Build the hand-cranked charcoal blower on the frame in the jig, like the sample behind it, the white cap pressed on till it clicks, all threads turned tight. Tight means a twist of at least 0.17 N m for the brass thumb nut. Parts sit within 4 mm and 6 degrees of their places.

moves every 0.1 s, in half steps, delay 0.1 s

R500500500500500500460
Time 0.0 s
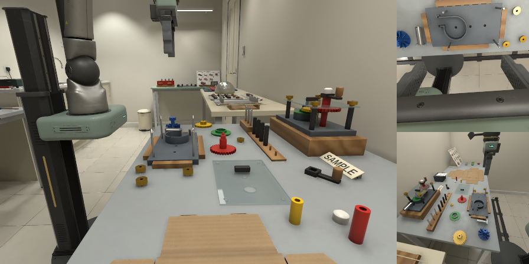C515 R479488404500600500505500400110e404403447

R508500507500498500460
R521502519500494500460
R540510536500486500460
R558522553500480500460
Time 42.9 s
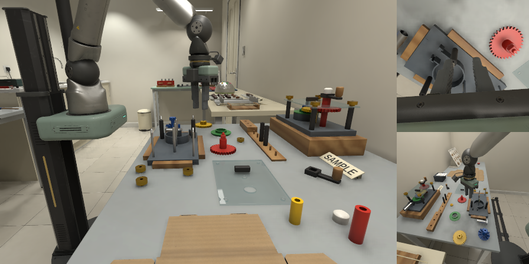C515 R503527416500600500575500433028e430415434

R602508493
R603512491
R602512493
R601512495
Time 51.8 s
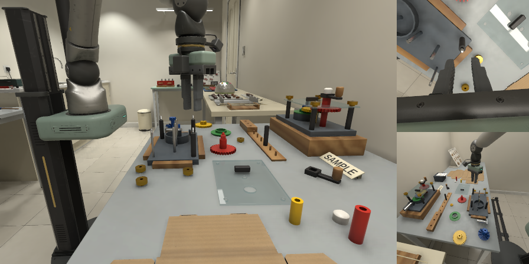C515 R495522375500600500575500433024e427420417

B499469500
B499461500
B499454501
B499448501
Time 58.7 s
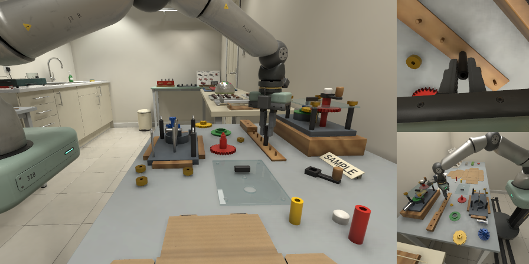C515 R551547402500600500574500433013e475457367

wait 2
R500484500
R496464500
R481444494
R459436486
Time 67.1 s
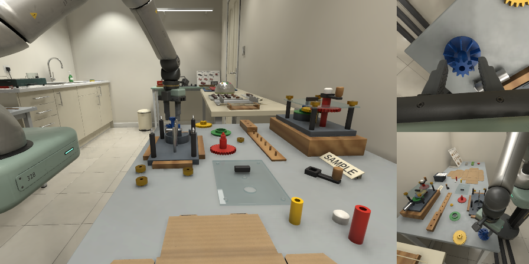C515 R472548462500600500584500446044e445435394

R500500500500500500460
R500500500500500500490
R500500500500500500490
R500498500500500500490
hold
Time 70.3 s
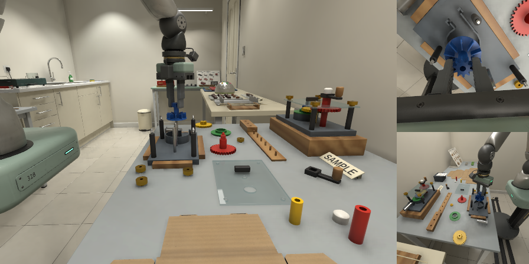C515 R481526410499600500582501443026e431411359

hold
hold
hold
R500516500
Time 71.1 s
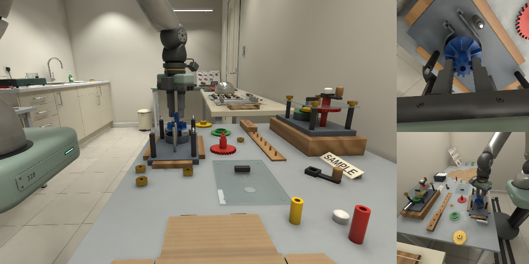C515 R481535410499600500582501443026e436414361

R500544500
R500538500
R500538500
R500534500
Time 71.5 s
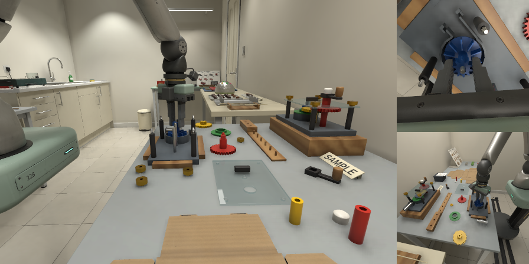C515 R481542410499600500582501443026e440417363

R500528500
R500516500
R500502500
hold
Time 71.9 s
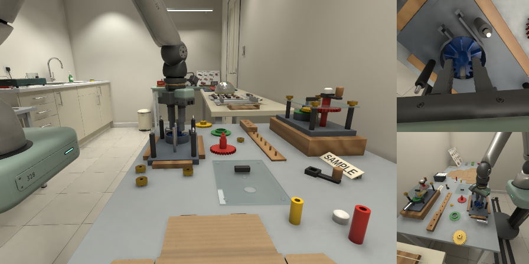C515 R481544410499600500582501443026e442418364

hold
R500502500501500498512
hold
R500500500500500500500
hold
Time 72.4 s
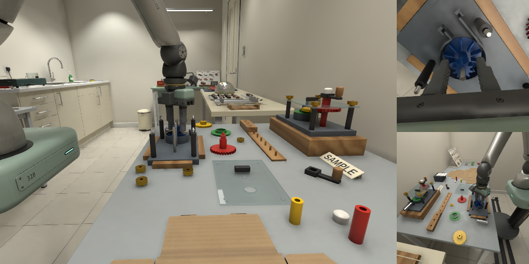C515 R481544410500600501582500443038e441418364

R500496500
R500482500
R501464498
R503440495
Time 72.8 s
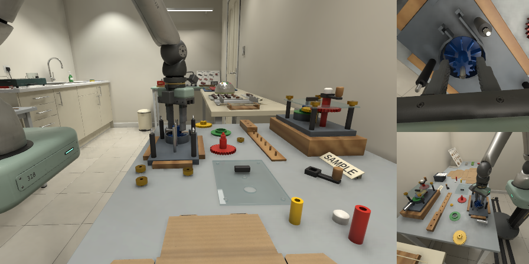C515 R481543410500600500582500443038e440417364

R509426484
R527440456500502500500
R546466427
R554484411500504500500
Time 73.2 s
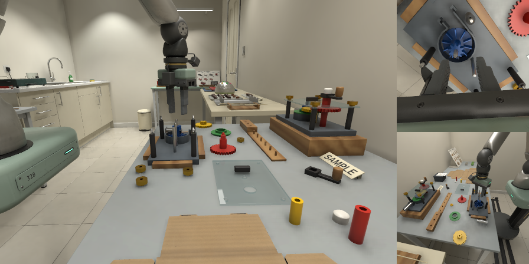C515 R484529405500600500582500443038e433412358

R554492408500504500494
R554498411499504502500
R554500411500504500500
R555504409500504500500
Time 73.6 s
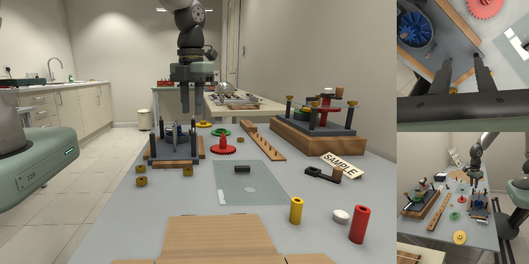C515 R496526385500600501580501441032e434412350

R554508408498504499500e527514460
R554512411498504499500e529518461
R554516411
R553520413500504500500
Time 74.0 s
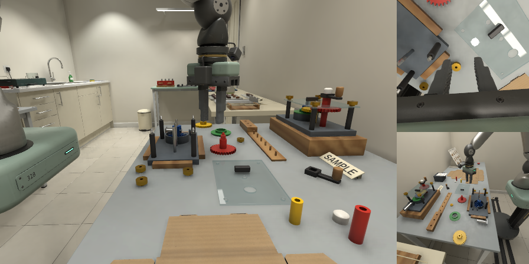C515 R508528365500600500579500438032e440415341

R553520413500504500500
R553520410500504500500
R554522411498504499500
R553522413498504499500
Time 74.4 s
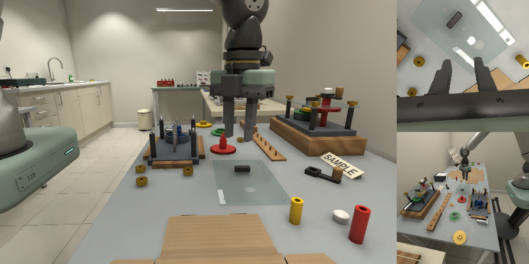C515 R520532345499600501577501436032e448421333

R552522415
R549526417501504498500
R543528428
R531526449498502499500
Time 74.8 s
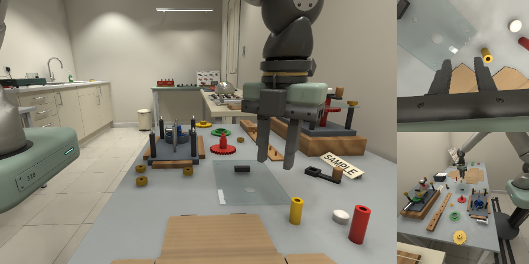C515 R532538326500600501575501434032e456430325

R518522471
R509512489
R503504495
R500500500
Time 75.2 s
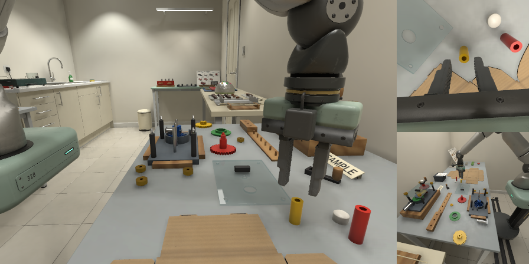C515 R536542318500600500575500433032e460436321

hold
hold
hold
R500516500
R501534498
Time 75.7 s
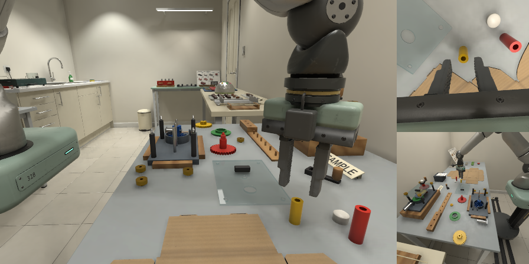C515 R537543318500600500575500433032e460436321

R501540498
R500534500
R498518499
R500506500
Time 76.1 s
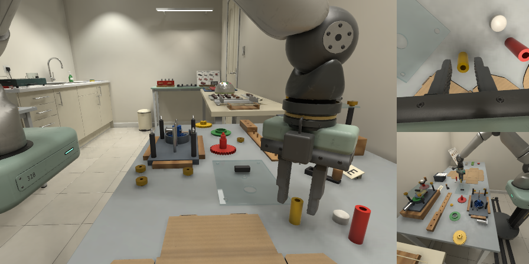C515 R536550318500600500575500433032e462439321

hold
R500500500500500500468
hold
hold
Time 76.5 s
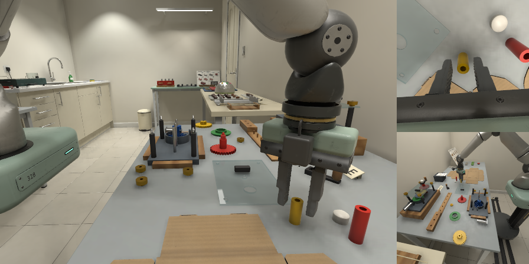C515 R536551318500600500575500433017e463439321

hold
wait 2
R500484500
R497466505
R483454527
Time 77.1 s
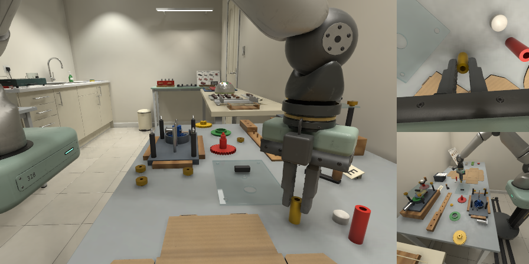C515 R536549318500600500575500433016e462439321

R464450551
R453452568
R448460576
R446464580
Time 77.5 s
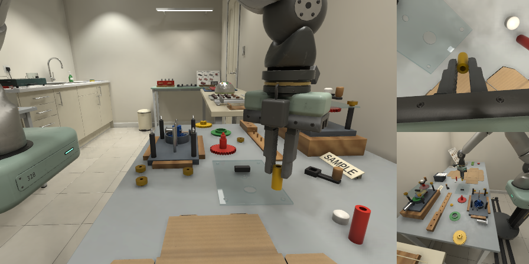C515 R530539328501600500575499433016e455429326

R444464579
R444466579
R444468579
R445466582
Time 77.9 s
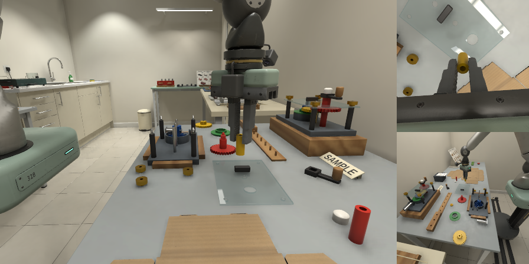C515 R518531345501600500575499433016e445419335

R446466580
R444468579
R443470581
R442476582
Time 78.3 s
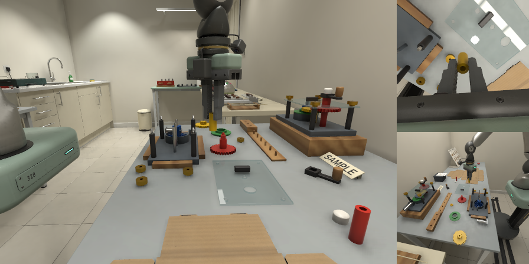C515 R505524363500600500574499433016e435412342

R442484582
R444494583
R444504583
R448516576
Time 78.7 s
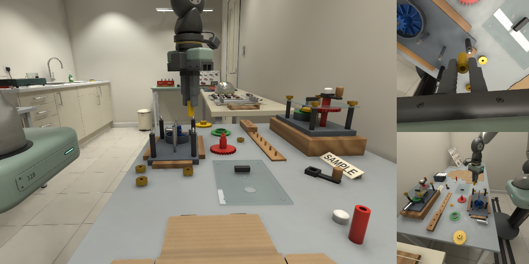C515 R492520382500600500575499433016e427408349

R454524566
R468526544
R484526525
R494516510
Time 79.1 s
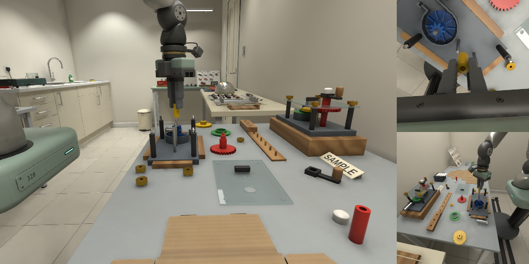C515 R483524396500600499575500433016e426409354

hold
hold
hold
R501508498
